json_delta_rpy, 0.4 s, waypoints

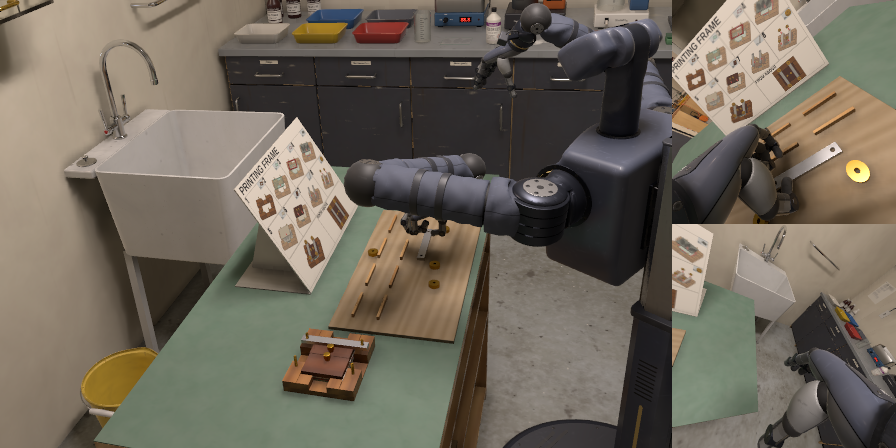R 537 -246 294, 0 0 -100, 100 0 0, 96, tips 15 -12 123, 21 106 124, 4 106 125, -13 107 122, -28 104 102. L 450 127 44, 2 1 -100, -81 -59 -2, 17, tips 17 -24 107, 17 -69 108, 6 -44 74, -10 -40 66, -21 -39 59. Base. Camera -607 1228 966, 68 -54 -50, -65 -75 -8

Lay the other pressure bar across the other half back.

{"right": {"position": {"x": 0.4, "y": -0.7, "z": -0.6}}, "left": {"position": {"x": -0.7, "y": 1.1, "z": -12.1}, "rotation": {"roll": 0.1, "pitch": 0.1, "yaw": -0.5}, "thumb": {"thumb_x": -0.1, "thumb_y": 0.9, "thumb_z": 0.0}, "index": {"index_x": 0.0, "index_y": 0.1, "index_z": 0.0}, "middle": {"middle_x": 0.0, "middle_y": 0.1, "middle_z": -0.3}, "ring": {"ring_x": 0.0, "ring_y": 0.0, "ring_z": -0.5}, "little": {"little_x": 0.3, "little_y": 0.0, "little_z": -0.8}}}
